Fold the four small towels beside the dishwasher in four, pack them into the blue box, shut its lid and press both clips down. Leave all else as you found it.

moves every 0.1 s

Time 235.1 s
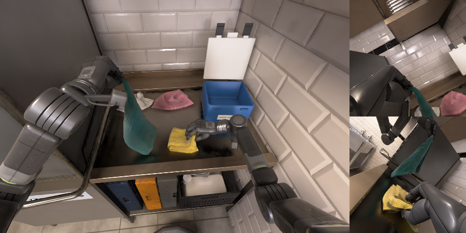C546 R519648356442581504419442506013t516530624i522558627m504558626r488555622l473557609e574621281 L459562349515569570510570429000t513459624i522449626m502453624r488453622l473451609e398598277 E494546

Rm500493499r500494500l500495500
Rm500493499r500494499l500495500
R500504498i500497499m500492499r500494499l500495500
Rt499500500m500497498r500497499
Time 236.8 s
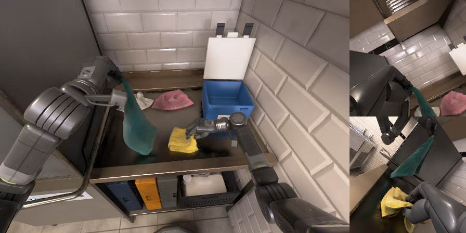C546 R518644356444583504417444506007t515532624i521555627m501553627r487548622l473549609e575621281 L459562349515570570510570429000t513459624i522449626m502453624r488453622l473451609e398598277 E494546

R495485499500501495500t505538482i498474488
R495485499500501495500t504539482
R494485499499501494500
R493486500499501494500
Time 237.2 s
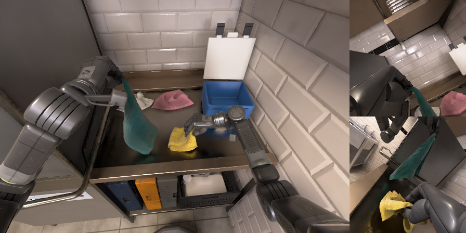C546 R516638356452588503413452507007t515532625i521555627m501552627r487548622l473549609e576620282 L459562349515570570510570429000t513459624i522449626m502453624r488453622l473451609e398598277 E494546

R493486500500502494500i498474488
R493485500500502494500
R494486499500501494500
R495489499500500495500t505540481
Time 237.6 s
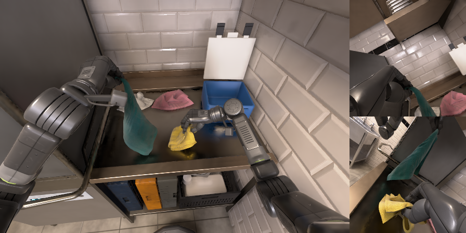C546 R513633356460592504409460509007t515532625i521554627m501552627r487548622l473549609e576618285 L459562349515570570510570429000t513459624i522449626m502453624r488453622l473451609e398598277 E494546

R497492499500500497500
hold
hold
hold
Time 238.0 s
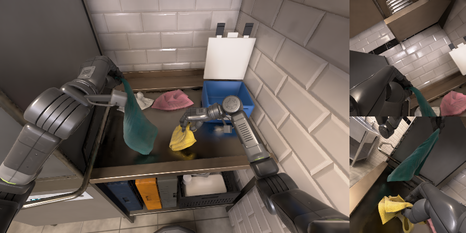C546 R513631356463593504408462509007t515532625i521554627m501552627r487548622l473549609e576618286 L459562349515570570510570429000t513459624i522449626m502453624r488453622l473451609e398598277 E494546

R500499499
hold
R499498500500501499500
R497491501499503498500
R495483501499506496500
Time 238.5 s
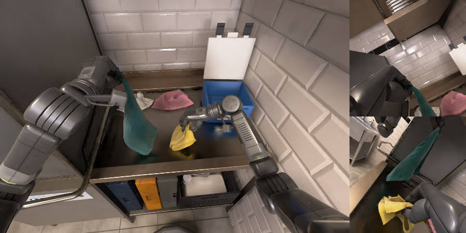C546 R512630357464593504408464512007t515532625i521554627m501552627r487548622l473549609e576617286 L459562349515570570510570429000t513459624i522449626m502453624r488453622l473451609e398598277 E494546

R493477502499509494500
R493473504499510493500
R495473506499511494500
R498475507499513496500e495495508
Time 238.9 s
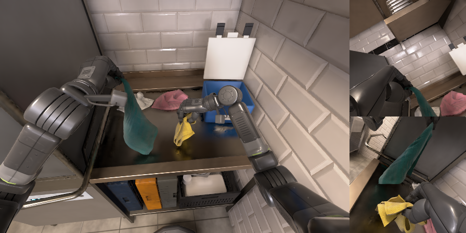C546 R510620359474596507407473526007t514531625i521553626m501552627r487548622l473549609e575614290 L459562349515570570510570429000t513459624i522449626m502453624r488453622l473451609e398598277 E494546

R502479508500513498500
R506481509500514499500
R508482509500514500500
R508482509500514500500
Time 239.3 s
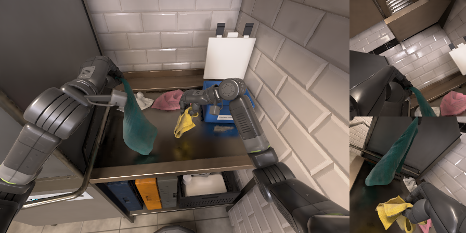C546 R512611363477597512414474545007t513531625i521552626m501552627r487548622l473549609e574613292 L459562349515570570510570429000t513459624i522449626m502453624r488453622l473451609e398598277 E494546

R508482510500515500500
R508483510500515500500
R507483510501514500500
R508482510501514500500
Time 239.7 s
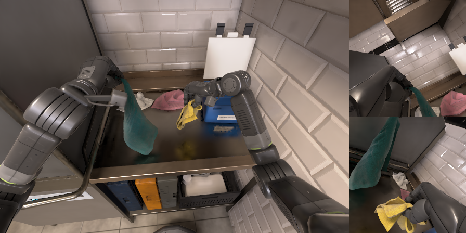C546 R515604368480597517426474562006t511531625i521552626m501552627r487548622l473549609e574611294 L459562349515570570510570429000t513459624i522449626m502453624r488453622l473451609e398598277 E494546

R508482510500514500500
R508483510500514500500
R507483510500514500500
R507483509500514499500
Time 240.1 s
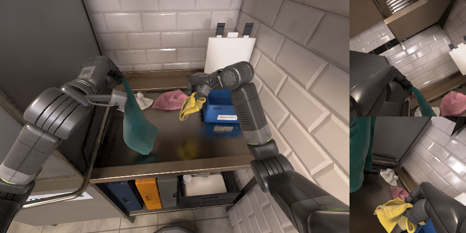C546 R518597373484597520441474576006t510531625i521551626m501553627r487549622l473549609e572608297 L459562349515570570510570429000t513459624i522449626m502453624r488453622l473451609e398598277 E494546

R506486507500511499500
R504490504500507500500
hold
R500498500
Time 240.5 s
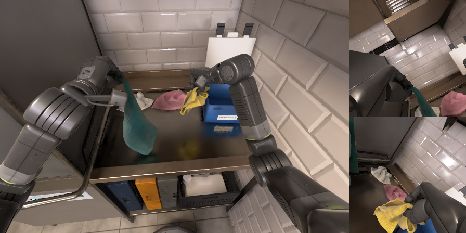C546 R520593376486597522450474583006t510531625i521551626m501553627r487549622l473549609e571606300 L459562349515570570510570429000t513459624i522449626m502453624r488453622l473451609e398598277 E494546

hold
hold
R501499499500501500500
R502499500
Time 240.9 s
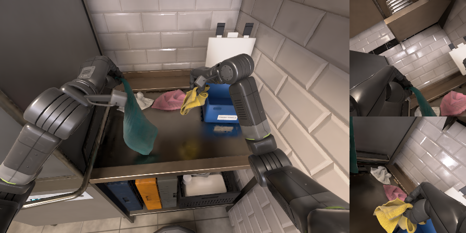C546 R520593376487597522450474583006t510531625i521551626m501553627r487549622l473549609e571606300 L459562349515570570510570429000t513459624i522449626m502453624r488453622l473451609e398598277 E494546

R505498505501502500500
R510497512501504500500
R516497519501506500500
R519497523501507501500
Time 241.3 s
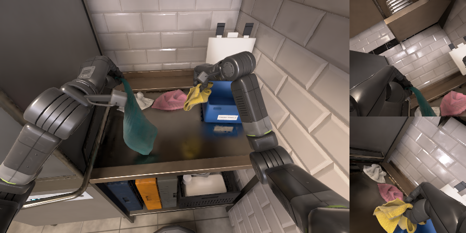C546 R525592383488596524456473586006t510531625i521551626m501553627r487549622l473549609e572604301 L459562349515570570510570429000t513459624i522449626m502453624r488453622l473451609e398598277 E494546

R520496525501507501500
R521496525501507500500
R521496524501508500500
R520495525502508500500
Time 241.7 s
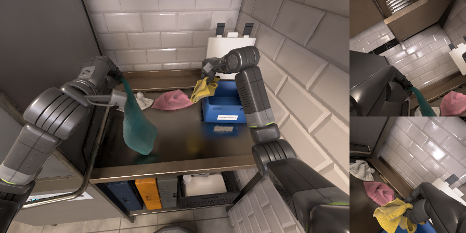C546 R534591395490596526466472590006t509531625i521551626m501553628r486549622l473549609e573600304 L459562349515570570510570429000t513459624i522449626m502453624r488453622l473451609e398598277 E494546

R520495525502507500500t510541481
R520496524501508500500
R520496525501508501500
R520496525502507501500
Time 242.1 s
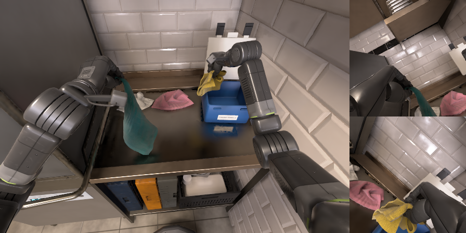C546 R543590406492596528476471592006t508531624i521551626m501553628r486549622l473549609e572594308 L459562349515570570510570429000t513459624i522449626m502453624r488453622l473451609e398598277 E494546

R521499523502508500500m505483492
R522501520502508500500
R523505518503508500500
R525507517503509500500r501497499
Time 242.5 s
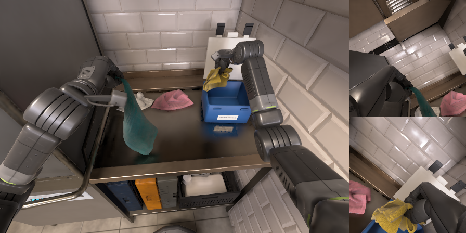C546 R553592416496595532487468594006t508531624i521550626m500553628r486550622l473549609e573590310 L459562349515570570510570429000t513459624i522449626m502453624r488453622l473451609e398598277 E494546

R525509515503509500500
R525510514503509500500
R524513513503509500500
R520515512503509500500
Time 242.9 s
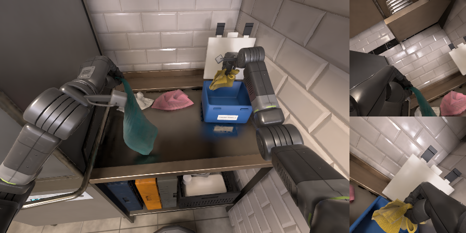C546 R564597423500593536499464593006t507531624i521550626m500553628r486550623l473549609e573589310 L459562349515570570510570429000t513459624i522449626m502453624r488453622l473451609e398598277 E494546

R514520509502506500500
R509525506
R505529503
R502530501
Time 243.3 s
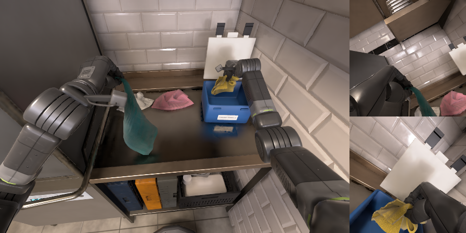C546 R568609426501593537503463593005t507531624i521550625m500553628r486550623l473549609e573591309 L459562349515570570510570429000t513459624i522449626m502453624r488453622l473451609e398598277 E494546

R500532500
R500532499
R500530496499500500500
R501528493496500500500
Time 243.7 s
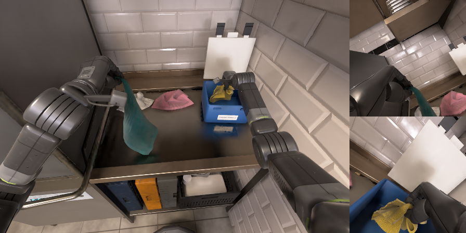C546 R568624425501593536502464593005t507531624i521550625m500553628r486550623l473549609e572595307 L459562349515570570510570429000t513459624i522449626m502453624r488453622l473451609e398598277 E494546

R500528489494501500500
R499527487493501501500
R499521488494500501500t512541481i498478489
R500512492496500500500
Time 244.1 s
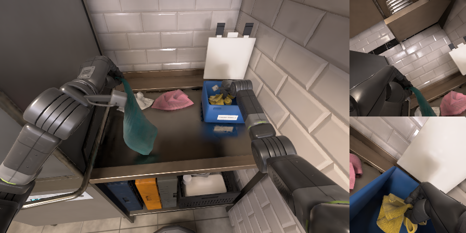C546 R568635420500596527503473596005t507531624i521549625m500553628r487550623l473549609e572598306 L459562349515570570510570429000t513459624i522449626m502453624r488453622l473451609e398598277 E494546

R500505495
R500500498499500500500t512542481
hold
hold
